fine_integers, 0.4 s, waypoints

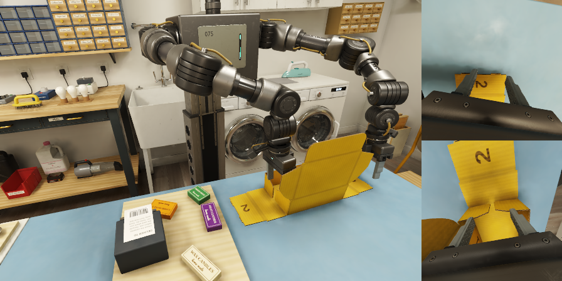R 529 -26 839, 2 7 -100, -99 12 -1, 76. L 606 343 808, 8 -1 -100, 94 -32 8, 60. Base. Camera 963 -462 1304, -81 37 -45, 44 90 -5
52910,-2579,83927,-20398,23029,576,7579,60591,34252,80798,25078,17945,934,6031,0,0,0

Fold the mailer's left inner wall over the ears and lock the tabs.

53072,-2746,82761,-20471,23125,789,7724,60951,34077,80398,25084,18012,859,6031,2,0,-7
